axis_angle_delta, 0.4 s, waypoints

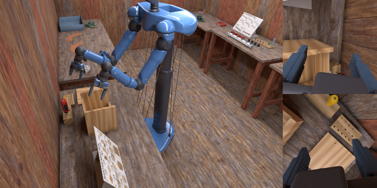R 665 -190 364, 30 -5 -95, 64 -73 24, 80. L 634 208 399, 51 14 -85, 83 -33 45, 80. Base. Camera 973 1380 1300, -42 -69 -60, -86 51 2

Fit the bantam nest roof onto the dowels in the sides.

right position: 2.2 -4.8 1.2; rotation: -0.30 -0.01 0.95 25.5
left position: 5.8 -12.6 -1.1; rotation: -0.80 0.43 0.42 18.6
base: 0.0 0.0 0.0
